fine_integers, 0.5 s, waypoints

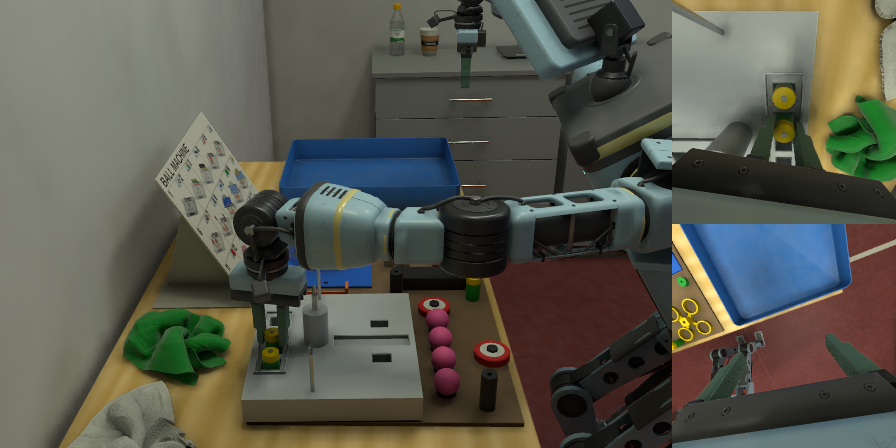R 380 -486 294, 0 0 -100, 0 -100 0, 110. L 679 367 79, 0 0 -100, 100 -9 0, 26. Base. Camera 408 1302 728, 15 -89 -42, -99 -16 -3
37972,-48640,29438,-31413,3,-6,11000,67906,36654,7888,23153,21209,-22,2564,0,0,0

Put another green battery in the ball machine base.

37995,-48624,29416,-31413,3,-6,11000,67903,36652,6966,23155,21206,-23,1972,0,0,0
